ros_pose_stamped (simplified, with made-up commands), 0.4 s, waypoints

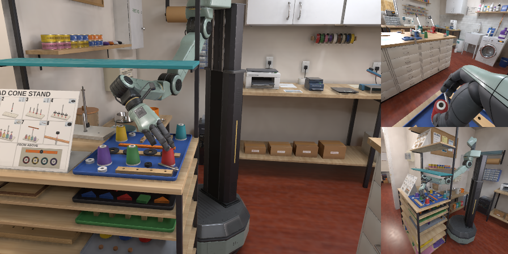R 582 452 954, -46 16 -87, 30 95 2, 54, tips 19 20 149, 30 93 150, 9 93 150, -13 48 80. Base. Camera 1096 1293 1327, -57 -76 -31, -80 60 0
pose: {position: {x: 0.5822, y: 0.4519, z: 0.9544}, orientation: {x: -0.145, y: -0.956, z: -0.047, w: 0.250}}
gripper: {position: 0.0538}
thumb: {thumb_x: 0.0192, thumb_y: 0.0199, thumb_z: 0.1491}
index: {index_x: 0.0305, index_y: 0.0929, index_z: 0.1502}
middle: {middle_x: 0.0086, middle_y: 0.0926, middle_z: 0.1502}
ring: {ring_x: -0.0134, ring_y: 0.0482, ring_z: 0.0797}
base: {forward: 0.0000, left: 0.0000, turn_left: 0.000}

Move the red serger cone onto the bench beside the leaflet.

pose: {position: {x: 0.5799, y: 0.4543, z: 0.9550}, orientation: {x: -0.146, y: -0.955, z: -0.039, w: 0.255}}
gripper: {position: 0.0540}
thumb: {thumb_x: 0.0193, thumb_y: 0.0197, thumb_z: 0.1491}
middle: {middle_x: 0.0085, middle_y: 0.0928, middle_z: 0.1502}
ring: {ring_x: -0.0134, ring_y: 0.0488, ring_z: 0.0784}
